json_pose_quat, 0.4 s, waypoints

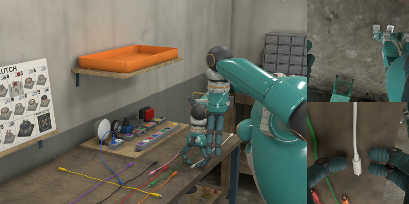R 374 -174 4, 4 15 -99, -96 29 0, 27, tips 0 -23 130, 12 21 131, -12 21 130. L 233 371 325, 0 0 -100, 0 -100 0, 126, tips 0 75 145, 12 -74 147, -12 -74 147. Base. Camera 121 1524 752, 24 -93 -26, -97 -25 0
{"right": {"position": [0.374, -0.174, 0.004], "rotation": [0.061, -0.595, 0.800, 0.049], "gripper": 0.027, "thumb": [0.000, -0.023, 0.130], "index": [0.012, 0.021, 0.131], "middle": [-0.012, 0.021, 0.130]}, "left": {"position": [0.233, 0.371, 0.325], "rotation": [0.000, 1.000, 0.000, 0.000], "gripper": 0.126, "thumb": [0.000, 0.075, 0.145], "index": [0.012, -0.074, 0.147], "middle": [-0.012, -0.074, 0.147]}, "base": [0.000, 0.000, 0.000]}

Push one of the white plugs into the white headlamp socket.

{"right": {"position": [0.374, -0.175, 0.000], "thumb": [0.000, -0.024, 0.130], "index": [0.012, 0.021, 0.130]}, "left": {"position": [0.233, 0.370, 0.325]}}
